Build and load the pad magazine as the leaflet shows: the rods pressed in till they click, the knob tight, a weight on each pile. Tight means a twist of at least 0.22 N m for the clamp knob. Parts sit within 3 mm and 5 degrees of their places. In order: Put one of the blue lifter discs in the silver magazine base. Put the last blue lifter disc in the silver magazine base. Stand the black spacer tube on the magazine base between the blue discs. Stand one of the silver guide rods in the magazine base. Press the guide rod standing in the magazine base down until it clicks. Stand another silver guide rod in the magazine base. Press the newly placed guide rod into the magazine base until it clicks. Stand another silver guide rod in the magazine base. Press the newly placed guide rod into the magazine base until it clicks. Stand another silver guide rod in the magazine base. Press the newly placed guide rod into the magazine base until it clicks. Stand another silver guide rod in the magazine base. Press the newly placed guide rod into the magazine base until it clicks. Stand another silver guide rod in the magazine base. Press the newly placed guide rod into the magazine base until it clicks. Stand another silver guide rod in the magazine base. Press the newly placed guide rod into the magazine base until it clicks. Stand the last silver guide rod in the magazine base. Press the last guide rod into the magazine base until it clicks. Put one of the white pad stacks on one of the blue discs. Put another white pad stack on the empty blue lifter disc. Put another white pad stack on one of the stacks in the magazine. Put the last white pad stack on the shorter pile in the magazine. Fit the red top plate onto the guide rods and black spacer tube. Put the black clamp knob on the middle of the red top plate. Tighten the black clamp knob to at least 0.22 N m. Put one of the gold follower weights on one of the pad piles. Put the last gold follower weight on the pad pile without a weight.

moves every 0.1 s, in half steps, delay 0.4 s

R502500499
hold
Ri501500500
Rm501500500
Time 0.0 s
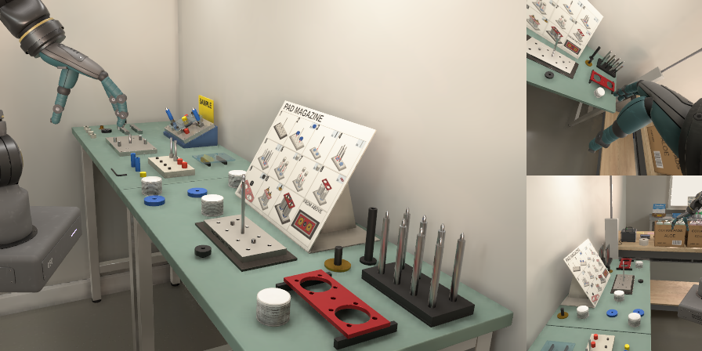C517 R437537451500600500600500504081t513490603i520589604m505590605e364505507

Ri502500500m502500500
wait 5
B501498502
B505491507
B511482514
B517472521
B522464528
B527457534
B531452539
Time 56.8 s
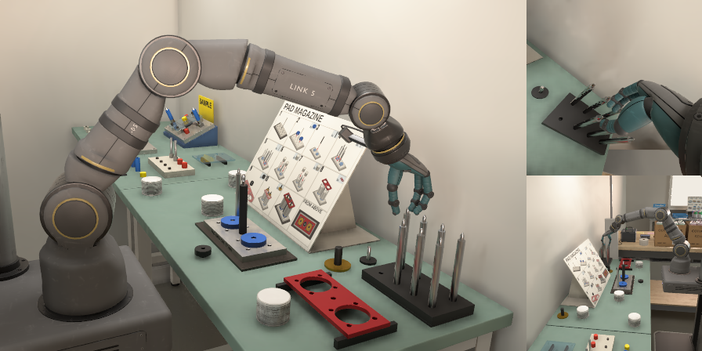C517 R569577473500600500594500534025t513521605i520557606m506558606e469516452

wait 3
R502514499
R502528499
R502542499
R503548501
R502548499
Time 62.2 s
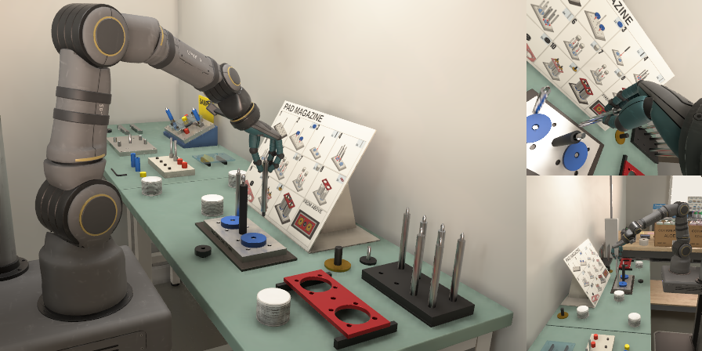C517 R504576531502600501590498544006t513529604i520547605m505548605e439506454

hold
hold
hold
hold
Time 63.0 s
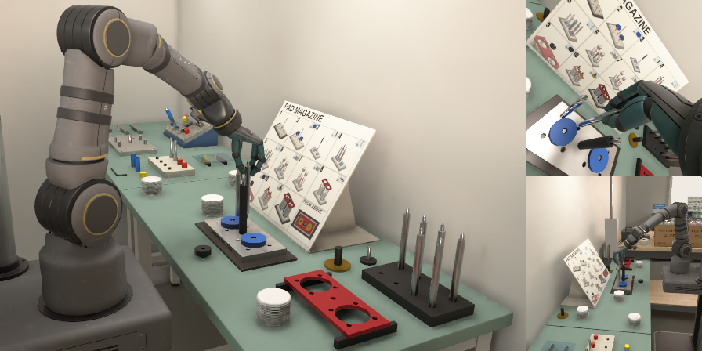C517 R496581538502600502589498546006t513529604i520547605m505548605e440506457

R504498498499500498500
hold
hold
hold
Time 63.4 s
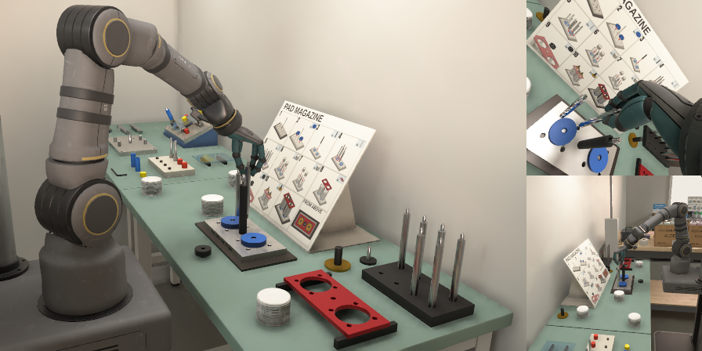C517 R496581537502600502589498546006t513529604i520547605m505548605e440506457

R499504498497500499500t500505499i499496499
R497508499495500498500
R497514499
R500516500496500500500
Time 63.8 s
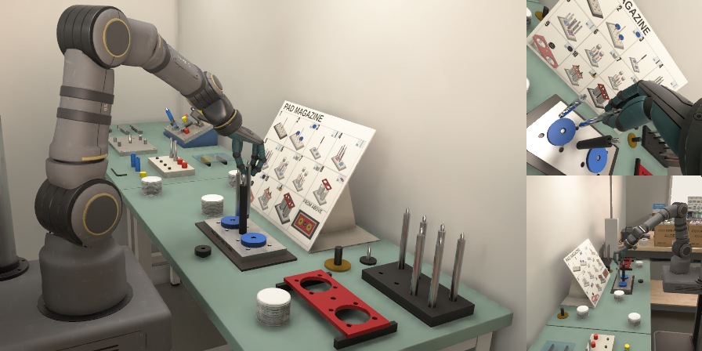C517 R496581537503600501589497546006t513529604i520547605m505548605e440506457

R502516499
R502516499
R502514499
R500514500
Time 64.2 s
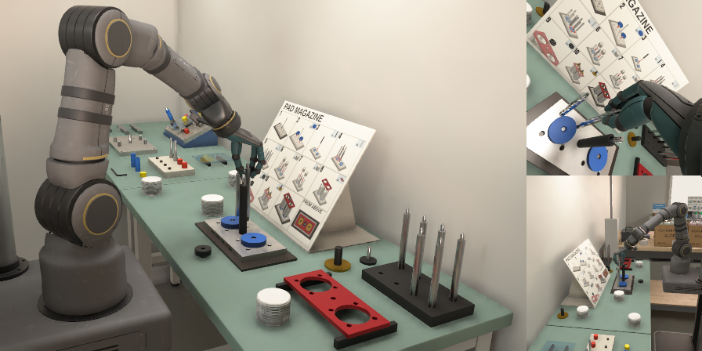C517 R496582537503600499589498546006t512528605i520547606m505548605e440507458

R502516499
R502518499
R502514499
hold
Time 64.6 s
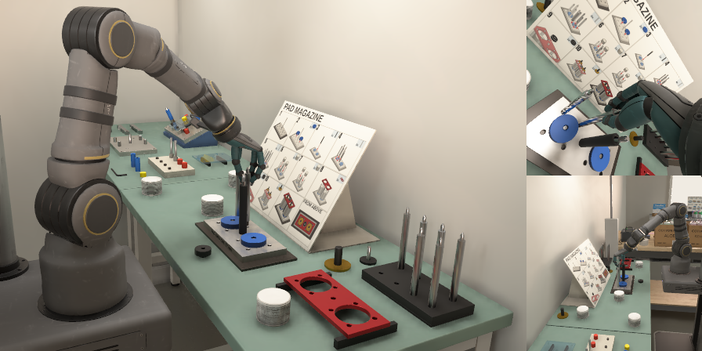C517 R496585537503600498589498546006t512528605i520547606m505548605e441507459

hold
hold
R501500497t500504498i500498499m500498499
R501500497500502500500t500501500i500499500m500499500
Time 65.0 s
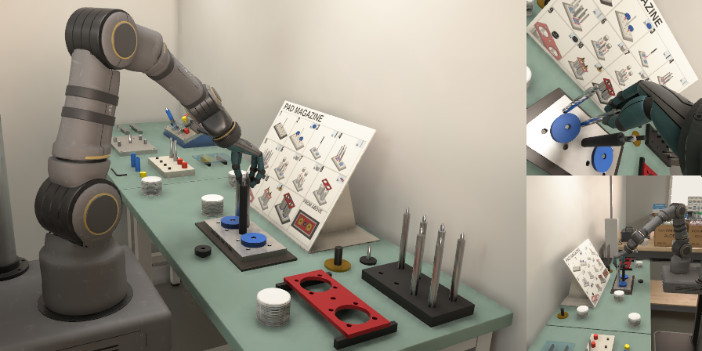C517 R496588537503600498589498546006t512528605i520547606m505548605e441507460

Rt500499500i500501500m500501500
R502496499500500500500t500499500i500501500m500502500
R502488499501498502500t500498500i500502500m500502500
R504480498504498503500t500498500i500503500m500503500
R504474498505500504500t500495500i499507500m500505500
R505472497503500505500t500497500i500507500
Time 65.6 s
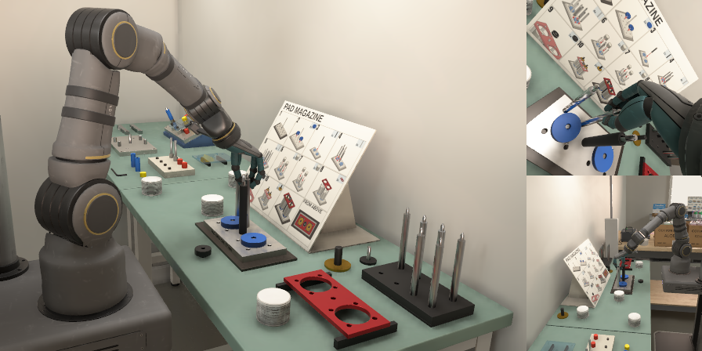C517 R496588537503600498589498545008t512527605i520547606m505549606e442507460

R504480498502500504500t501498500i500505500
R503488496
hold
hold
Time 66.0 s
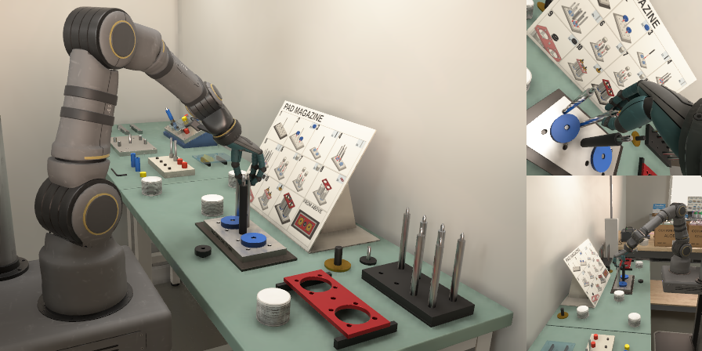C517 R496586537502600499589498546014t512525605i520550606m505552606e441507459

R502500499
hold
hold
Rt500505500i500496500m500497500
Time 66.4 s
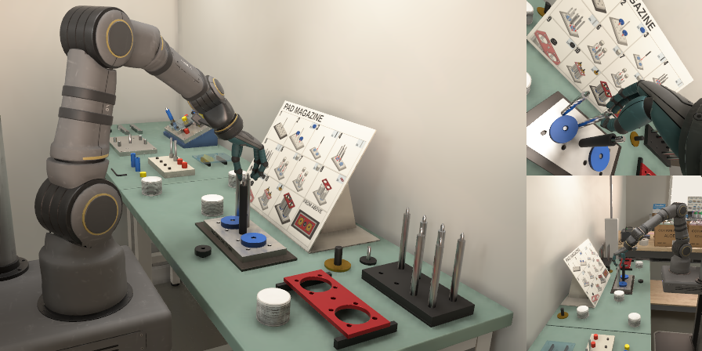C517 R496583537501600500589499546019t513523605i520555606m505555606e440507458

Rt500507500i500494500m500494500
Ri500493500
Rt500506500i500493500m500494500
Rt500506500i500493500m500494500
Ri500493499m500494499
Rt500502499i500495499
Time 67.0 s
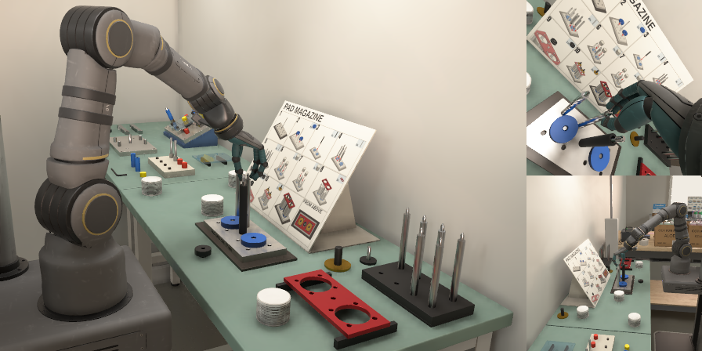C517 R496583537501600500589499546014t513526605i520553606m505553606e440507458

Rt500506497i499497498m500497498
Rt501511496i499497498m500496497
Rt501512495m500496497
Rt501512496i499496499m499494497
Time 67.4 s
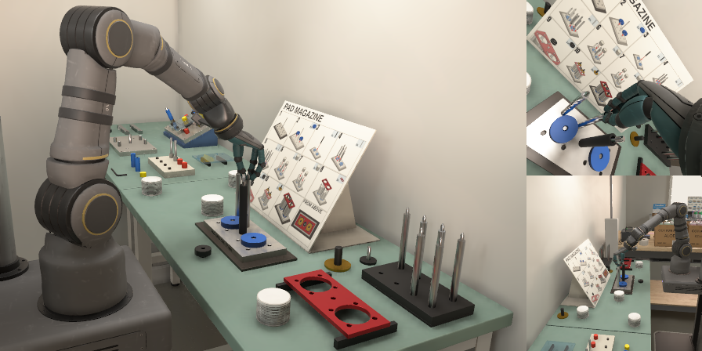C517 R496583537501600500589499546003t513531605i520546606m505547606e440507458

R502504499
R502510499m499492496
R502516499
R502522499
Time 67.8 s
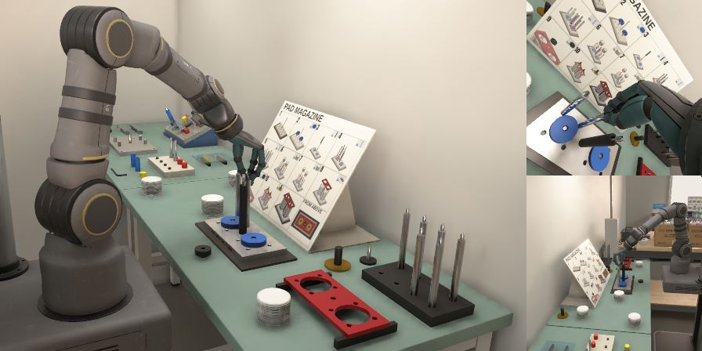C517 R496583537501600500589499546001t513532604i520544605m506547606e440507458

R501524497
R501528497m500494497
Ri499496498m500495498
R502524499
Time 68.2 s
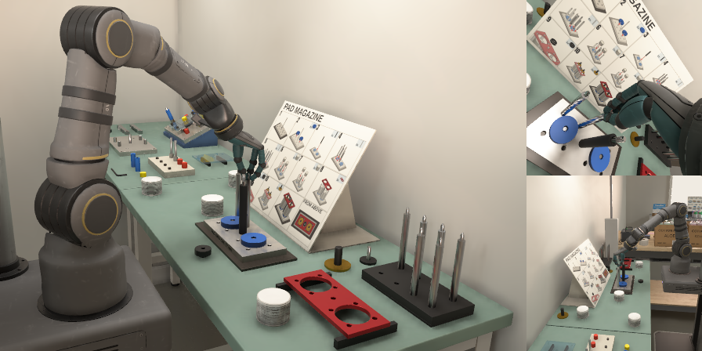C517 R496584537501600501589499546000t513533604i520543605m505547605e441507458

R502514499
R502504499
R502496499
R502490499
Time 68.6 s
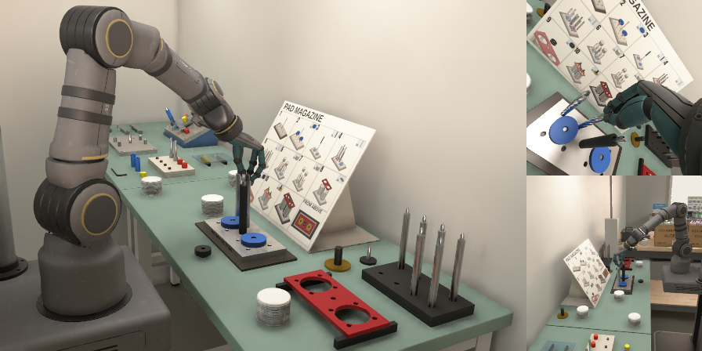C517 R496584537502600501589498546000t513533604i520543605m505547605e441507458

hold
hold
R502492499
hold
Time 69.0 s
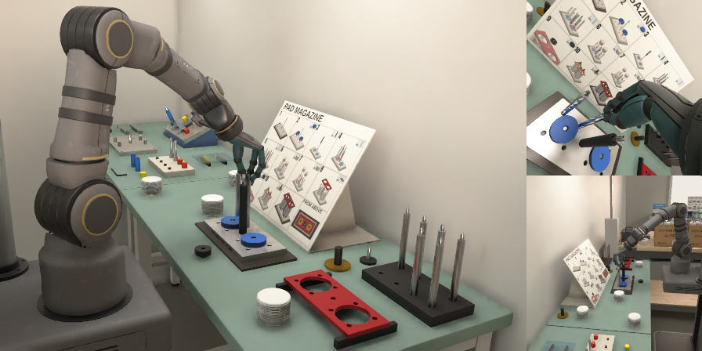C517 R496584537501600500589499546000t513533604i521543605m505547606e441507458

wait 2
Rt500505498i499498499m500496498
R502494499500502500500t500501500i500501500m500501500
Rt500499500
R502494499t500498500i500502500m500504501
R502480499t500498500i500503500m500504501
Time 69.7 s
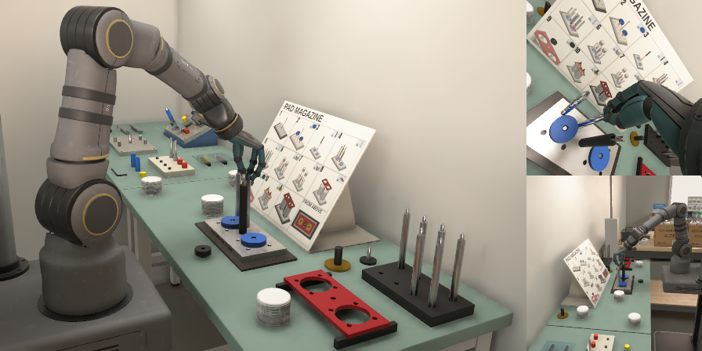C517 R496583537501600500589499546000t513533604i521543605m505547606e440507458

R506460494t500497500i500503500m500504500
R530452472t500492500i500510501m500508500
R556458445500502500500t500491500i500511500m500508499
R584472420500504500500
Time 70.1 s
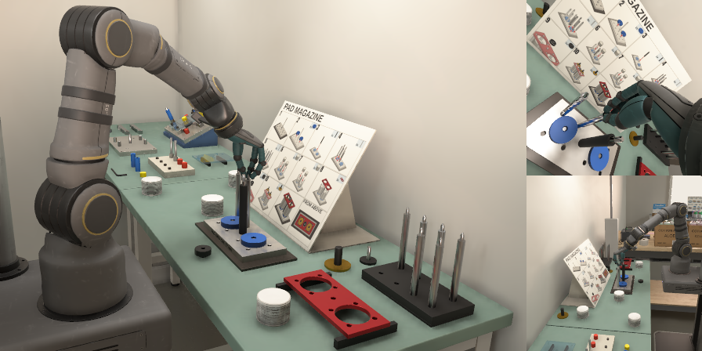C517 R496582537501600500589499545003t513531605i521544605m505548606e440507458

R597486407m500502500
R603494401500504500500
R607496399500504500500
R607496399500506500500
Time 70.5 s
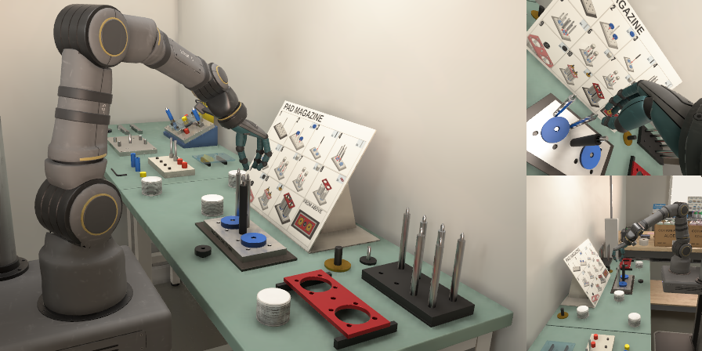C517 R500576534501600500589499545016t513525605i520552605m505555606e439506455

R609496398500506500500
R607496399500506500500
R609496398
R607496399500504500500
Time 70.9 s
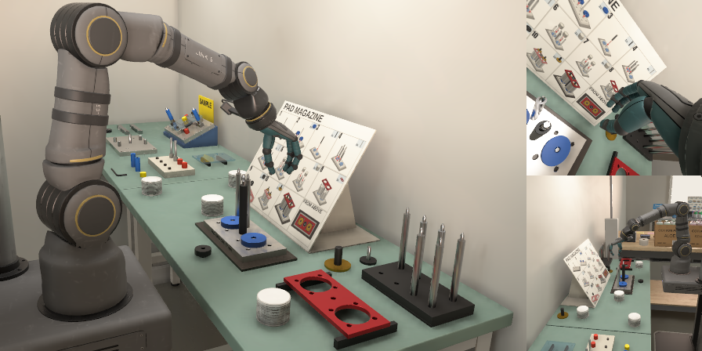C517 R516574518501600500590499543024t513521605i520557605m505558606e439506452

R607496399500504500500
R607496399500506500500
R607496399
R607498399499506498500
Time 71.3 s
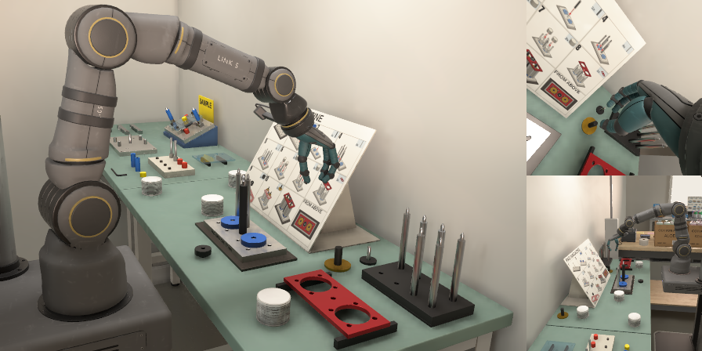C517 R533573502500600500592500540024t513521605i520557605m505557606e444506452

R607498399
R605498400499506498500
R599502406
R576518427500504500500
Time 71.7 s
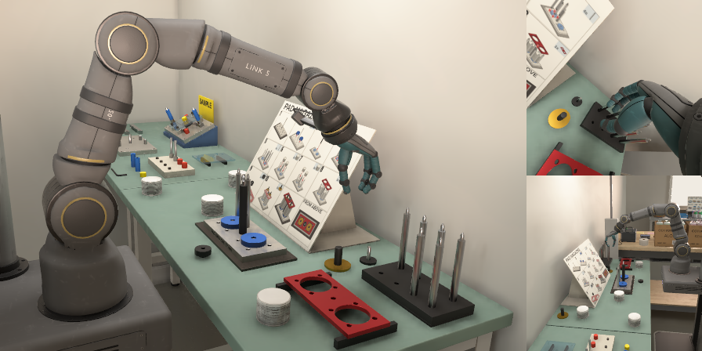C517 R550573486499600500593500538024t513521605i520557605m505557606e454509453

R550534450
R525532475
R510518490501502497500
hold
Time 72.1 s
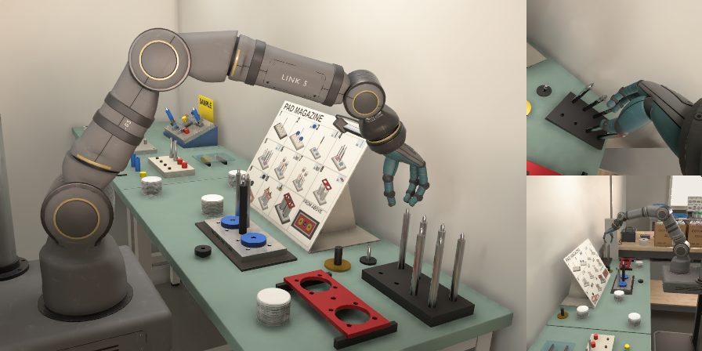C517 R568572469500600500594500535024t513521605i520557605m505557606e467515452

hold
hold
hold
hold
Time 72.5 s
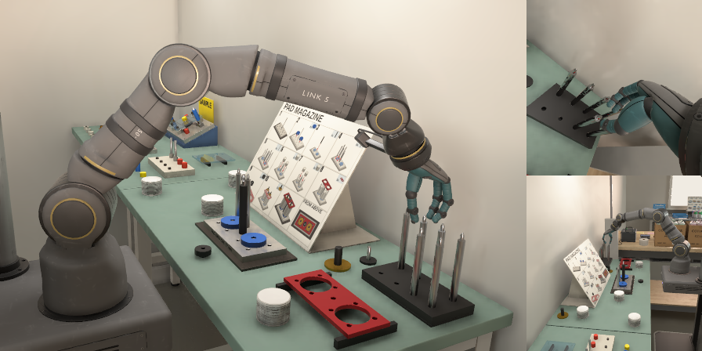C517 R574577463500600500594500534024t513521605i520557605m505557606e473519450

hold
R499500503
hold
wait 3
R500512500498500501500
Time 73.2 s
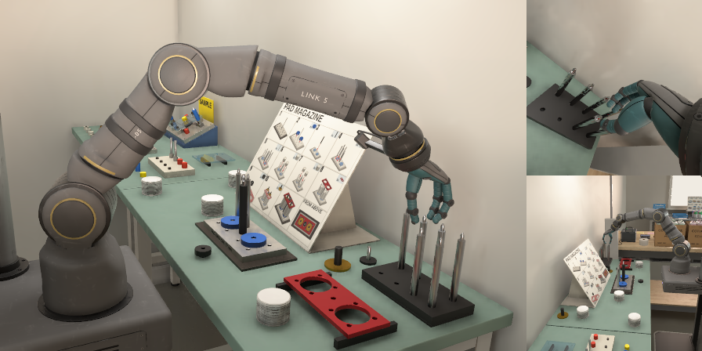C517 R574577463501600500594499534024t513521605i520557605m505557606e473519450

R498528501
R498542501
R498550501
R499550498
R499544498
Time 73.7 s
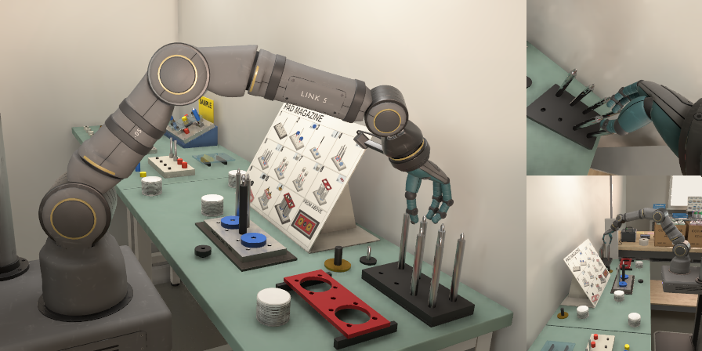C517 R574577463500600500594500534024t513521605i520557605m505557606e473519450

R502530499
hold
hold
hold
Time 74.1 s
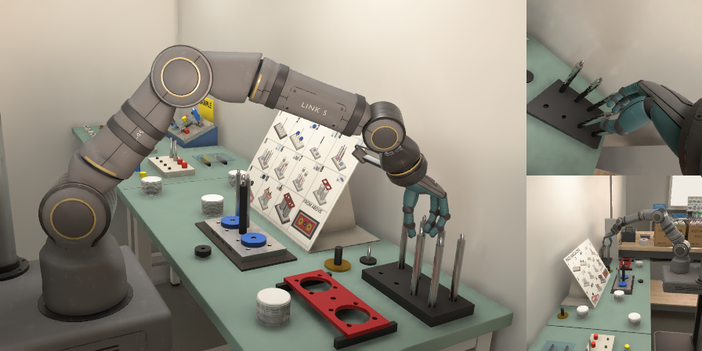C517 R574585464500600499594500534024t513521605i520557605m505557606e474520451

hold
Rt500506500i500496501m500494500
hold
Ri500495500m500494499
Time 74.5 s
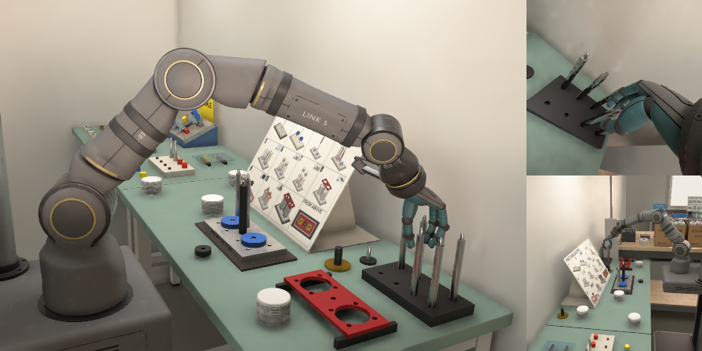C517 R574589464500600499594500533024t513521605i520557605m505557606e475520450

Rt500505500i499493500m500494500
Rt500505500i499493500m500494500
Ri500494500m500495500
Rt500500499i500493499m500498499
Rt500505498i500497498m500498498
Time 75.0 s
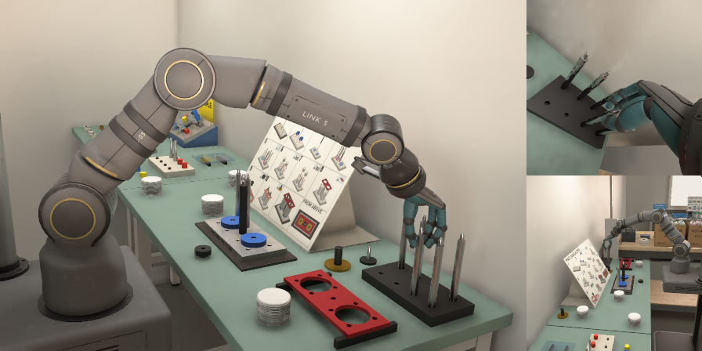C517 R574589464500600499594500534013t513526605i520553606m505551605e475520450

Rt501508497m500497498
Rt501507498i499499499m500498499
Rt501506499
hold
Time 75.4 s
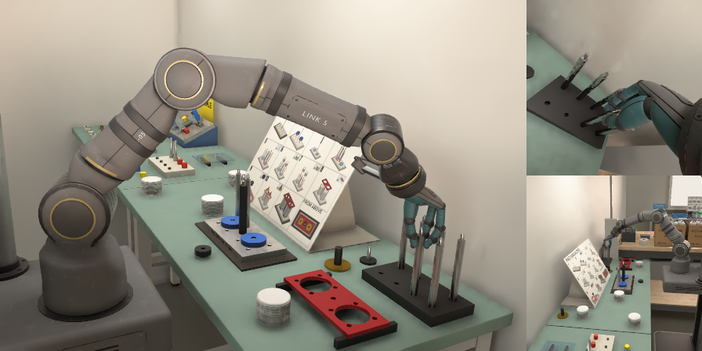C517 R574589464500600499594500534008t513527605i521547606m505547606e475520450

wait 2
R500486500
R500472500
R500448500i499497499
R498430501
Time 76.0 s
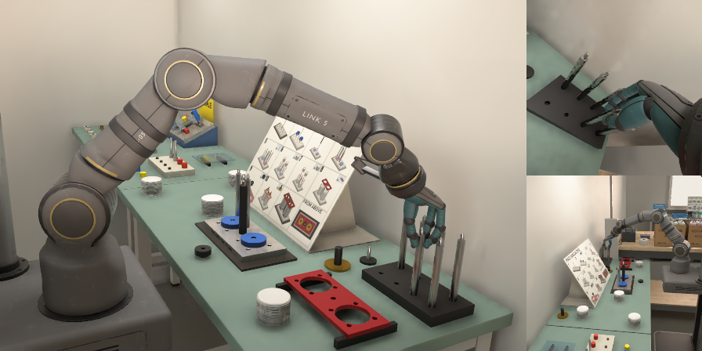C517 R574589464500600499594500534007t513529605i520548606m505548605e475520450

R487406509
R471394522t501506498i499496499
R443406547
R418430567
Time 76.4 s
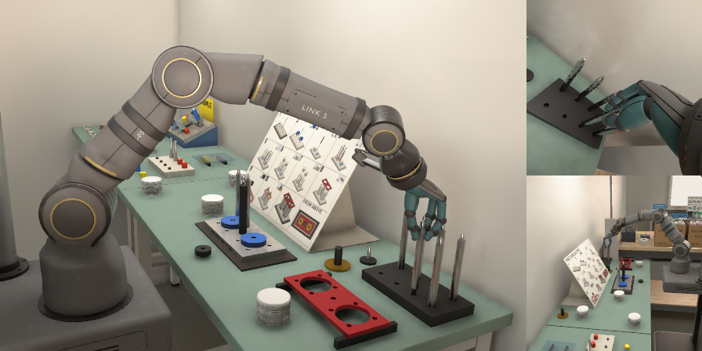C517 R574584464500600500594500534007t513529605i520548606m505548605e474520450

R400452584
R392462590
R390466591
R392466590
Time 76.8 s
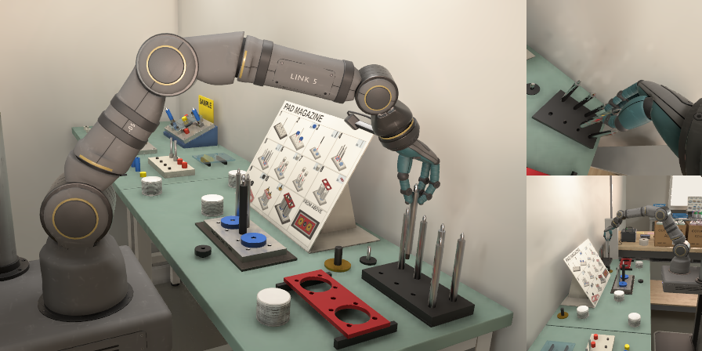C517 R568569468500600499594500534007t513529604i520548606m505548605e468516451

R392466590
R392466590500500500500
R392466590
R392466590502500499500
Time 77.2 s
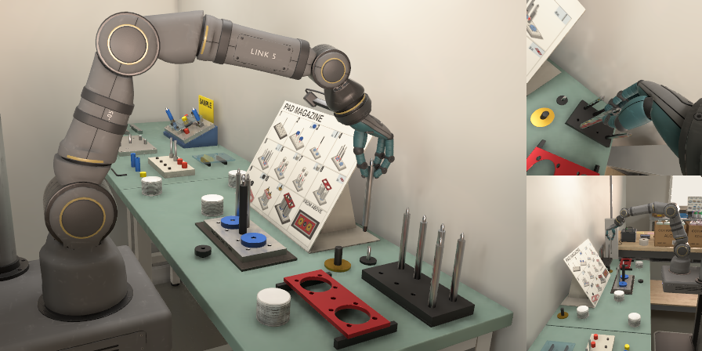C517 R551562483501600499594500533007t513529604i520548606m505548605e453509453

R392466590
R392466590
R392466590
R392466590
